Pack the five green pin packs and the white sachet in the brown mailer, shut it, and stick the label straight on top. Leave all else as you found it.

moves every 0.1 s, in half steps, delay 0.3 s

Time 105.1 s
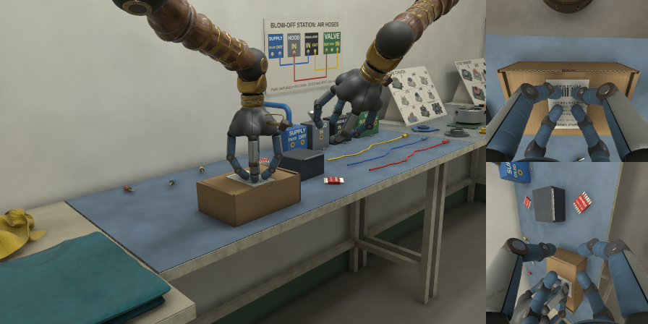C516 R559559532464579549483546413060t500460679i539500679m500540679r461500679e655462562 L504585520499600501493501400028t500524679i525499679m500476678r476500678e459474434

L500484496
L500454494r497499502e494476500
L498430488500500500500m501500500r499500500e483456489
L488430464506500504500m500501499r501501499e470456466
L479444435509500507500e457460439
L470462415512500508500m500501499e453464422
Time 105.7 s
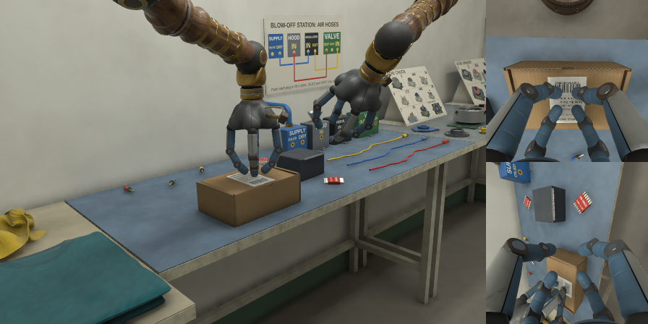C516 R559559533464579549483546413060t500460679i539500679m500540679r461500679e655462562 L503574518499600501493501400032t500525679i525500679m500474680r474499680e456469433

L466476410512500510500e457472416
L465482408512500510500e463476414
L467482408512500510500e468480410
L469482407512500510500e470480404
L469480409512500510500e478480408
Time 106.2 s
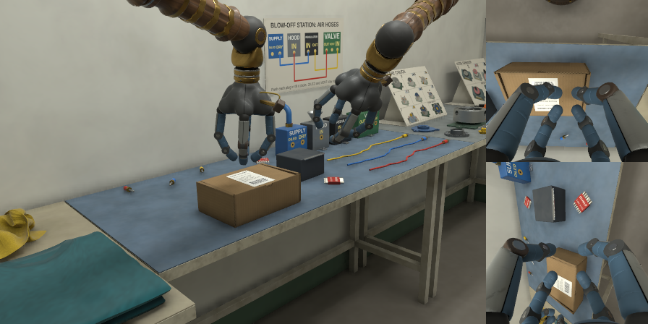C516 R559559532464579549483546413060t500460679i539500679m500540679r461500679e655462562 L495566498491599512492512401030t500525679i525500679m500475679r475500679e444458411

L469482409512500510500e483484404
L470480415512500510500e488482406
L474486426510500509500
L481488445507500508500
L490494469
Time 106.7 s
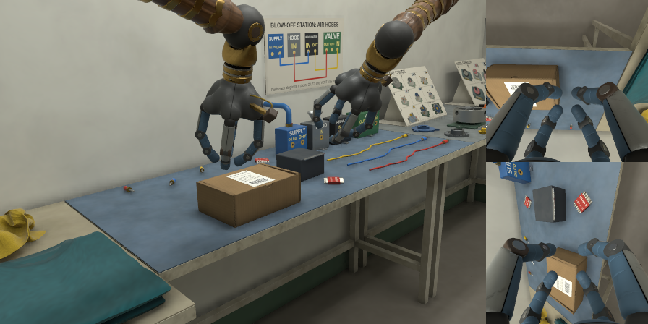C516 R559559532464579549483546413060t500460679i539500679m500540679r461500679e655462562 L486561474481595525490524403030t500525679i525500679m500475679r475500679e438453383

hold
hold
hold
hold
hold
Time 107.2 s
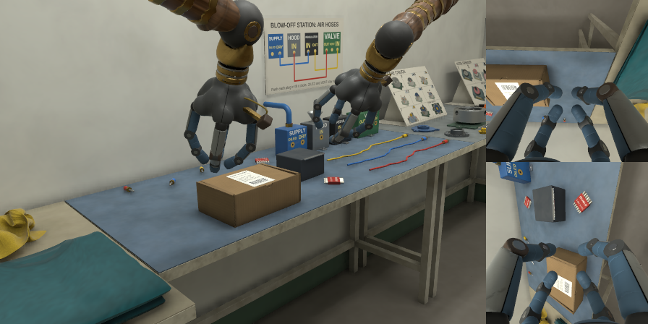C516 R559559532464579549483546413060t500460679i539500679m500540679r461500679e655462562 L483559467478593528490527404030t500525679i525500679m500475679r475500679e437452373

hold
hold
hold
hold
hold
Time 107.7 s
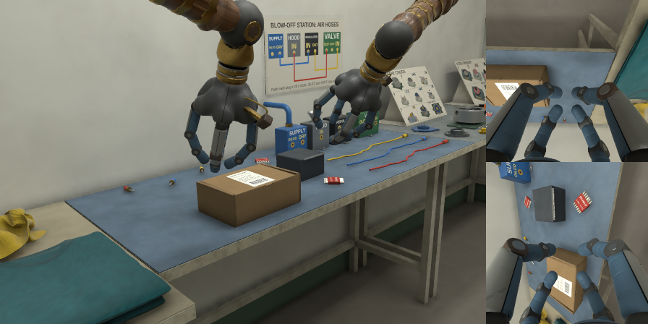C516 R559559532464579549483546413060t500460679i539500679m500540679r461500679e655462562 L483559467478593528490526404030t500525679i525500679m500475679r475500679e437452374

hold
hold
hold
hold
hold
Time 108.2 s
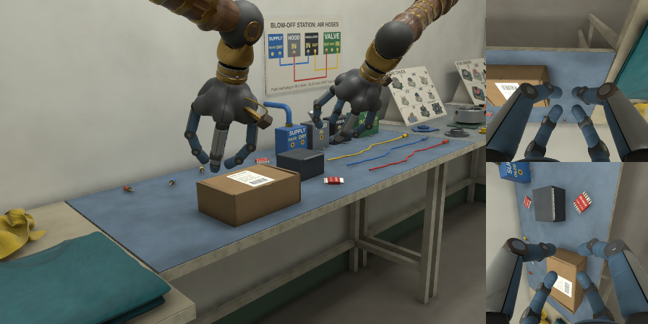C516 R559559532464579549483546413060t500460679i539500679m500540679r461500679e655462562 L483559467478593528490526404030t500525679i525500679m500475679r475500679e437452374

done
